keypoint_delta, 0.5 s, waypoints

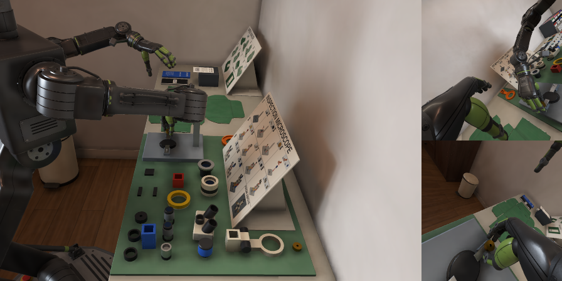R -126 720 1184, 0 100 0, -44 0 90, 30, tips 15 24 124, 24 70 126, 6 70 125, -10 40 66, -21 39 60. L -177 522 1330, 44 86 -24, -76 50 40, 96, tips 15 12 123, 21 -106 124, 4 -106 125, -13 -107 122, -28 -104 102. Base. Camera 778, 3 54 84, 100 -6 0

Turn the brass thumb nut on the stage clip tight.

R500499499495501508505501490t500510498i499494499m500495499r500500498l500501498 L500500500500500499500500499 B500500500
